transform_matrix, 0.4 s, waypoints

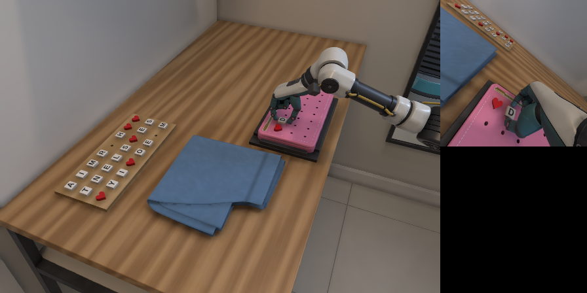R 538 -568 58, 2 2 -100, 96 -27 1, 17, tips 15 24 124, 15 67 126, 7 45 63, -10 43 56, -22 42 51. Base. Camera 585 343 710, 12 -75 -65, -99 -16 0
matrix: 0.271 0.962 0.020 0.538 0.962 -0.271 0.016 -0.568 0.021 0.014 -1.000 0.058; gripper: 0.017; thumb: 0.015 0.024 0.124; index: 0.015 0.067 0.126; middle: 0.007 0.045 0.063; ring: -0.010 0.043 0.056; little: -0.022 0.042 0.051
base: 0.000 0.000 0.000

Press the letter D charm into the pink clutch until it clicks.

matrix: 0.263 0.965 0.020 0.539 0.965 -0.263 0.011 -0.568 0.016 0.017 -1.000 0.062; gripper: 0.019; index: 0.015 0.070 0.126; middle: 0.006 0.045 0.073; ring: -0.010 0.040 0.064; little: -0.021 0.040 0.058
base: 0.000 0.000 -0.001
